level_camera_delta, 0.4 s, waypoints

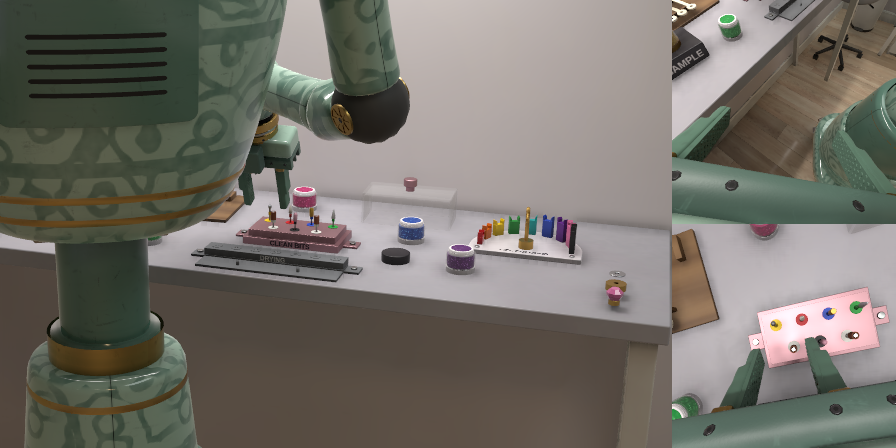R -96 484 1616, 10 93 36, 96 0 -27, 45. L -466 494 1424, 73 63 27, 18 20 -96, 110. Base. Camera 554, 1 31 95, 100 -2 0

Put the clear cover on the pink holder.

R556466529502494500500 L500500499500500500500 B500500500
